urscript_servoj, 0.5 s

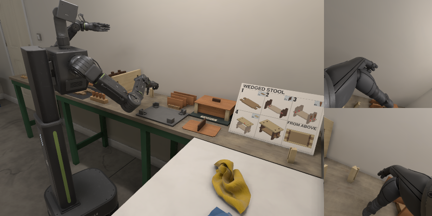R joints 39 25 -46 95 14 -53 54, 630 -61 104, 32 30 -90, 94 2 34, 81, tips 13 -11 103, 20 89 104, 5 90 105, -8 34 56, -18 33 50. L joints 36 81 12 126 92 -49 105, 436 252 564, 38 -92 -9, -92 -39 1, 81, tips 13 10 103, 18 -89 104, 3 -89 105, -11 -90 102, -24 -88 86. Torso joints 723. Base. Camera -345 -1298 617, 61 70 -39, 76 -66 0
servoj([0.6802, 0.4344, -0.8109, 1.6537, 0.2447, -0.9201, 0.9415]) # right
rq_move(0) # right
set_thumb([0.013, -0.011, 0.103]) # right
set_index([0.020, 0.089, 0.104]) # right
set_middle([0.005, 0.090, 0.105]) # right
set_ring([-0.008, 0.034, 0.056]) # right
set_little([-0.018, 0.033, 0.050]) # right
servoj([0.6201, 1.4125, 0.2058, 2.2038, 1.6005, -0.8537, 1.8392]) # left
rq_move(0) # left
set_thumb([0.013, 0.010, 0.103]) # left
set_index([0.018, -0.089, 0.104]) # left
set_middle([0.003, -0.089, 0.105]) # left
set_ring([-0.011, -0.090, 0.102]) # left
set_little([-0.024, -0.088, 0.086]) # left
set_torso([0.723])
set_base([0.000, 0.000, 0.0000])

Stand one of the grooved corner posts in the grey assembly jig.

servoj([0.8533, 0.2593, -0.8345, 1.4370, 0.3279, -1.0118, 0.8897]) # right
rq_move(81) # right
set_thumb([0.013, 0.005, 0.104]) # right
set_index([0.020, 0.072, 0.106]) # right
set_middle([0.005, 0.074, 0.105]) # right
set_little([-0.018, 0.032, 0.051]) # right
servoj([0.6195, 1.4117, 0.2064, 2.2029, 1.6006, -0.8540, 1.8380]) # left
